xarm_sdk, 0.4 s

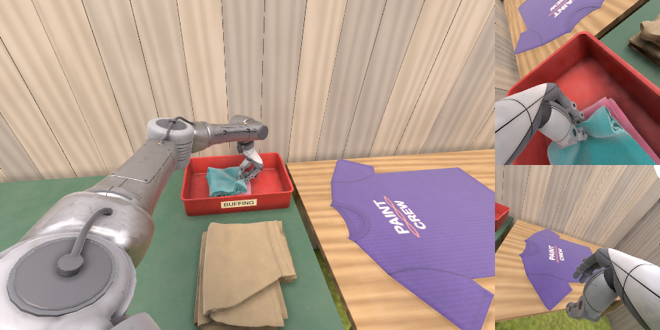R 557 -255 282, 12 13 -98, 97 19 14, 48, tips 13 19 134, 25 83 136, 6 83 136, -12 83 131. L 703 516 54, -31 32 -90, -63 64 44, 7, tips 15 -31 136, 26 -52 135, 7 -55 138, -12 -52 131. Base. Head 38 35. Camera 125 54 658, 64 50 -58, 61 -79 0
right.set_servo_cartesian([556.7, -254.5, 282.1, 171.7, -5.8, 102.1])
right.set_gripper_position(392)
right.move_thumb(13.4, 18.9, 133.8)
right.move_index(24.8, 83.0, 135.6)
right.move_middle(6.1, 82.7, 135.5)
right.move_ring(-11.7, 83.4, 131.1)
left.set_servo_cartesian([703.3, 516.3, 54.1, 153.7, 0.2, -135.8])
left.set_gripper_position(54)
left.move_thumb(15.2, -31.1, 135.6)
left.move_index(26.1, -52.4, 135.2)
left.move_middle(6.8, -55.4, 137.5)
left.move_ring(-11.6, -51.6, 131.2)
base.move(0.0, 0.0, 0.0)
head.move(37.7, 35.5)

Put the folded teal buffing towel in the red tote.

right.set_servo_cartesian([556.8, -254.7, 282.0, 171.7, -5.8, 102.1])
right.set_gripper_position(390)
right.move_thumb(13.6, 19.6, 134.2)
right.move_index(24.8, 82.5, 135.3)
right.move_middle(6.1, 82.1, 135.2)
right.move_ring(-11.7, 82.7, 131.0)
left.set_servo_cartesian([707.8, 512.2, 55.5, 152.8, 0.0, -135.8])
left.set_gripper_position(0)
left.move_thumb(20.2, -72.2, 118.6)
left.move_index(19.4, -34.3, 126.3)
left.move_middle(5.4, -41.4, 130.1)
left.move_ring(-11.5, -51.0, 131.0)
base.move(0.0, -0.1, 0.0)
